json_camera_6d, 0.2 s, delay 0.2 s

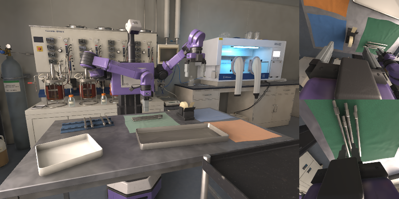R -25 61 1036, 0 98 20, 26 19 -95, 18. L 268 -147 962, 0 98 20, -96 6 -28, 94. Base. Camera 330, 0 -98 -20
{"right": {"position": [-0.025, 0.061, 1.036], "rotation": [0.965, -0.056, 0.256, 0.262, 0.192, -0.946], "gripper": 0.018}, "left": {"position": [0.268, -0.147, 0.962], "rotation": [0.287, 0.191, -0.939, -0.958, 0.060, -0.281], "gripper": 0.094}, "base": [0.000, 0.000, 0.000]}

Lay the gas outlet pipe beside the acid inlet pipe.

{"right": {"position": [-0.066, 0.051, 1.019], "rotation": [1.000, 0.003, -0.002, -0.002, 0.200, -0.980], "gripper": 0.018}, "left": {"position": [0.267, -0.147, 0.962], "rotation": [0.287, 0.190, -0.939, -0.958, 0.060, -0.281], "gripper": 0.094}, "base": [0.000, 0.000, 0.000]}
